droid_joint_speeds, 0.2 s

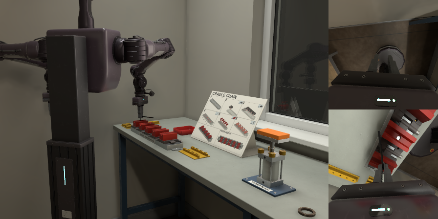R joints 95 12 -119 75 -64 12 75, 535 -66 101, 0 0 -100, -98 19 0, 4. L joints 80 97 -96 132 -77 -10 -21, 285 370 141, -1 0 -100, 57 -82 0, 26. Torso joints 791. Base. Camera -1213 -740 471, 94 28 -17, 29 -96 0

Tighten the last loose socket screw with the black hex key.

[0.19, -0.13, -0.33, 0.04, 0.25, 0.24, -1.82, 1.00, 0.00, 0.00, 0.00, 0.00, 0.00, 0.00, -0.01, 0.77, 0.000, 0.000, 0.000, 0.00]
